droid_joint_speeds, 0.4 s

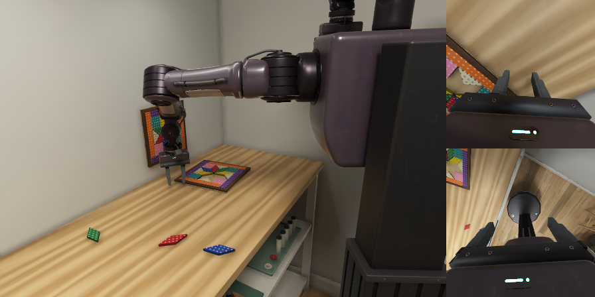R joints 165 12 -109 108 -57 68 -164, 306 27 471, 0 0 -100, 0 -100 0, 110. L joints 80 83 -105 77 -66 4 106, 384 581 47, 0 0 -100, -36 93 0, 45. Torso joints 763. Base. Camera -601 308 528, 94 8 -33, 7 -100 -4

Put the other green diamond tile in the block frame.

[0.00, 0.00, -0.01, 0.00, 0.00, 0.00, -0.01, 0.00, -0.15, 0.50, 0.00, 0.02, 0.13, 0.12, -0.47, 0.59, 0.000, 0.000, 0.000, 0.000]
